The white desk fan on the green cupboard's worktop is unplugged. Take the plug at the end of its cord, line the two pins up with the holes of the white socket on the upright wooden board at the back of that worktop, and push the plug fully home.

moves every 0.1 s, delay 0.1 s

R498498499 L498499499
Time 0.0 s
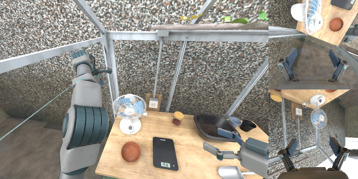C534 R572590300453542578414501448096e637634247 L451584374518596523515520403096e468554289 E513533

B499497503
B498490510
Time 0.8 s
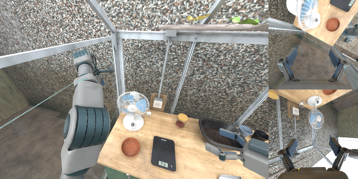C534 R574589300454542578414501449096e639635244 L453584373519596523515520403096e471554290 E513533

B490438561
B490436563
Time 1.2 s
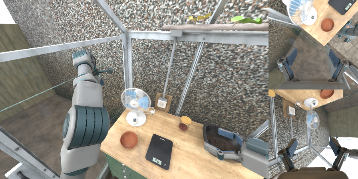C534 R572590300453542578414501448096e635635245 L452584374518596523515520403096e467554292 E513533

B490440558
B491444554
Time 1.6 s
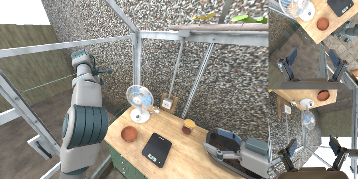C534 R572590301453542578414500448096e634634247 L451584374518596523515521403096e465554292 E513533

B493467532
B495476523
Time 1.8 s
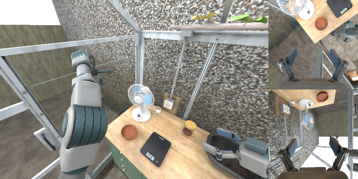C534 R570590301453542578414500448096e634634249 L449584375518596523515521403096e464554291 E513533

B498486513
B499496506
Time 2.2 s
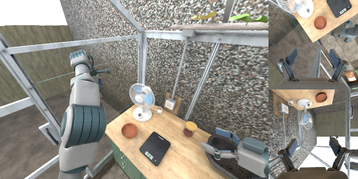C534 R569590301453542578414500448096e634633249 L448584375518596523515520403096e463554291 E513533

B500499536
B499499548
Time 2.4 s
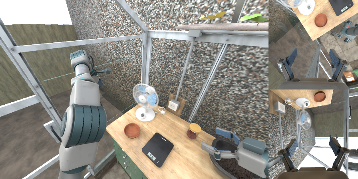C534 R570590301453542578414501448096e636633246 L449585374518596523515520403096e467554291 E513533

B499499558
B499499565
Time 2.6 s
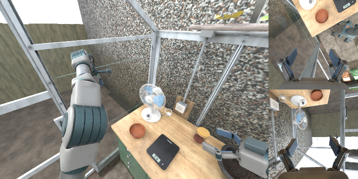C534 R571590300453542578414501448096e637634247 L450584374518596523515520403096e467554289 E513533

B500499571
B500499574
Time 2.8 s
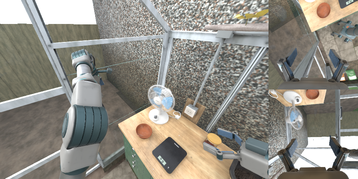C534 R572590300453542578414501448096e637634244 L451584374518596523515520403096e469554290 E513533

B499499574
B499500572
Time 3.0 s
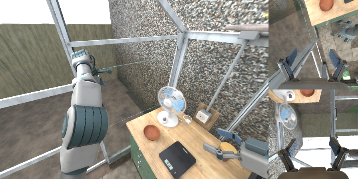C534 R572590300453542578414500448096e637634243 L451584374518596523515520403096e469554290 E513533

B500500567
B500499560
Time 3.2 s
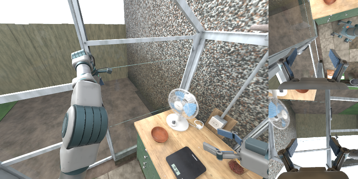C534 R572590300453542578414500448096e637634244 L451584374518596523515520403096e469554290 E513533

B499499550
B499500539
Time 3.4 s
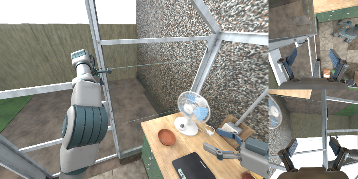C534 R572590300453542578414501448096e638634244 L451584374518596523515520403096e469554290 E513533

B500500526
B500499513
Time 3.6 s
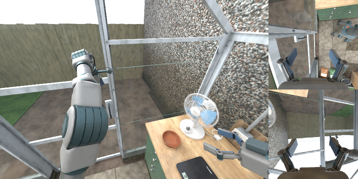C534 R572590300453542578414501448096e638634245 L451584374518596523515520403096e469554289 E513533

hold
hold
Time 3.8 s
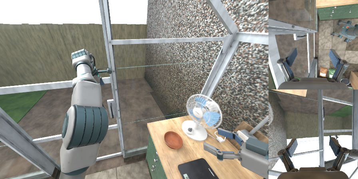C534 R572590300453542578414501448096e638634247 L451584374518596523515520403096e468554289 E513533

hold
hold
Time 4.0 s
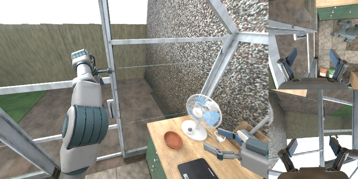C534 R572590300453542578414501448096e637634247 L451584374518596523515520403096e468554289 E513533

hold
hold
E488500
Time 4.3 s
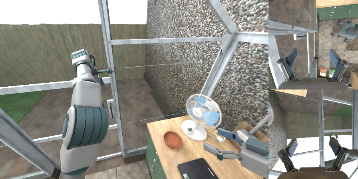C534 R572590300453542578414501448096e637634247 L451584374518596523515520403096e468554289 E513533

E462500
E428500
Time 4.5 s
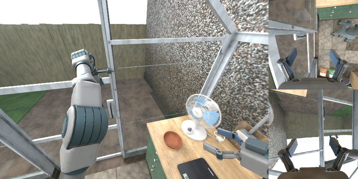C534 R570590302451542577416501446096e637634251 L447584373517596523517520404096e466554289 E511533

E398500
E379500
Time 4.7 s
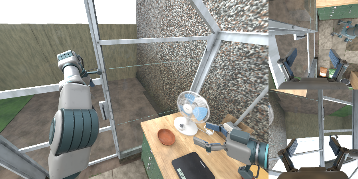C534 R561590309443542571422501437096e633634265 L432584366515596525527520406096e460554285 E505533

E376500
E391500
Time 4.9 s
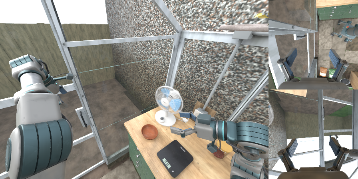C534 R539590323427542555440501420096e619634298 L399584345508596528550520416096e446554273 E491533

E421500
hold
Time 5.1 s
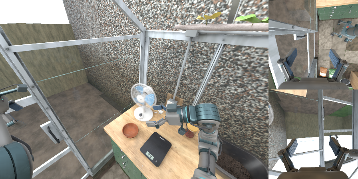C534 R513590330416542534463501407096e597634327 L372584316501596529570520432096e436554258 E476533

hold
hold
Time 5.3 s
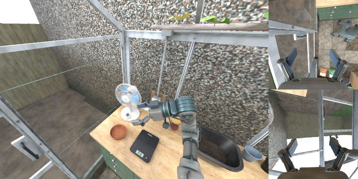C534 R499590331412542523475501403096e583634339 L361584298497596529578520441096e433554250 E468533

hold
hold
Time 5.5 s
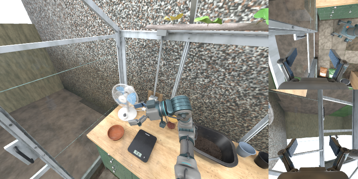C534 R497590331412542521477501403096e581634341 L360584295496596529580520443096e432554249 E467533

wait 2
R496498501500505498468
R492498504500509496500
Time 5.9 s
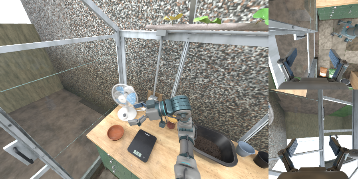C534 R497590331412542521478501403096e581634341 L360584295496596529580520443096e432554248 E467533

R489498506500513494500
R488499508499516493500
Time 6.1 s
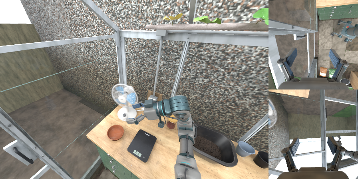C534 R495590333416546528469501405069e578628343 L360584295496596529580520443096e432554248 E467533

R490500509499517492500
R493504513500517492500e495476501
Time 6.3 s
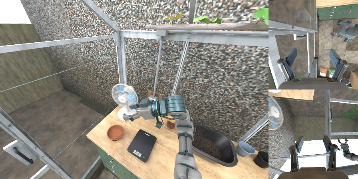C534 R493590335421549536460502408064e576625343 L360584295496596529580520443096e432554248 E467533

R499516523500515493500e508491496
R507527532500513494500
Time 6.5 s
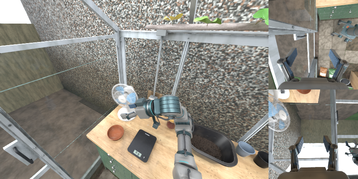C534 R491591338429554545449504414064e574619344 L360584295496596529580520443096e433554248 E467533

R511534537500510496500
R513536537500508497500
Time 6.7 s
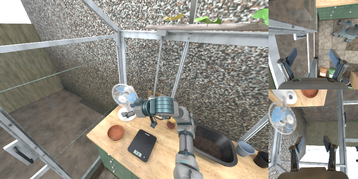C534 R493597345437558552441507420064e578621343 L360584295496596529580520443096e433554249 E467533

R514536537500506497500
R514536536500505498500
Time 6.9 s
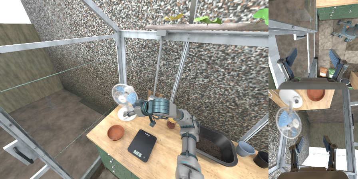C534 R496607356442560556435508424064e587628338 L360584295496596529580520443096e433554248 E467533

R513536535501504499500
R513535534501503499500
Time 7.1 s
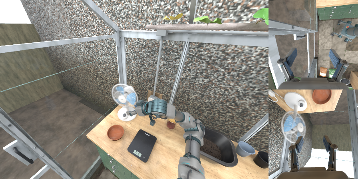C534 R498614362444561557433508426064e590630336 L360584295496596529580520443096e433554248 E467533

R514535535500502499500
R514535535500502499500
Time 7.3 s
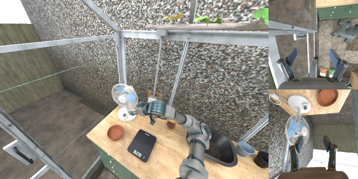C534 R502624372447561559431509428064e599632329 L360584295496596529580520443096e432554248 E467533

R514536535501502499500
R514536535501502499500
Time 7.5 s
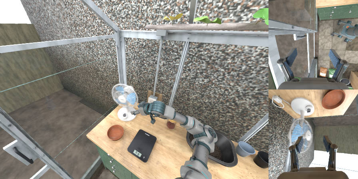C534 R504630378448562559431510429064e601632327 L360584295496596529580520443096e432554248 E467533

R514535535
R514535535500501500500
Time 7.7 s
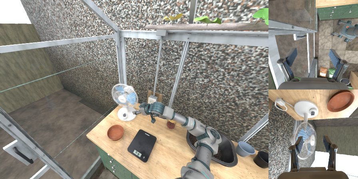C534 R507638386449562560430510430064e604632324 L360584295496596529580520443096e432554248 E467533

R514536535
R514536535501501499500
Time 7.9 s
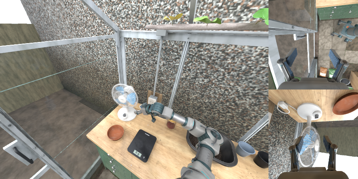C534 R511648396450562560429510430064e605633323 L360584295496596529580520443096e432554248 E467533

R514536535501502499500
R513535535
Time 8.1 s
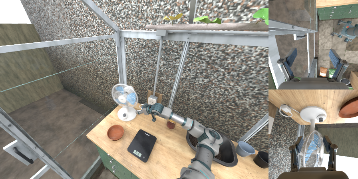C534 R513655402450562560429511430064e605635323 L360584295496596529580520443096e432554248 E467533

R513535535501501500500
R514535535501502500500
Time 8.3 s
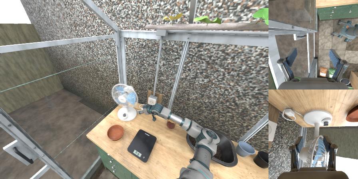C534 R516663410451563561428511431064e603638324 L360584295496596529580520443096e432554248 E467533

R514535534
R513534533500501499500
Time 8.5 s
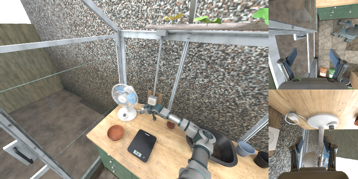C534 R520671418452563561428511432064e600642326 L360584295496596529580520443096e432554248 E467533

R511530529500501499500
R509524525501502500500
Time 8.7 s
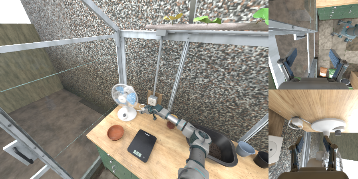C534 R523679426453563561427511432064e597646328 L360584295496596529580520443096e432554248 E467533

R507516518
R504510511
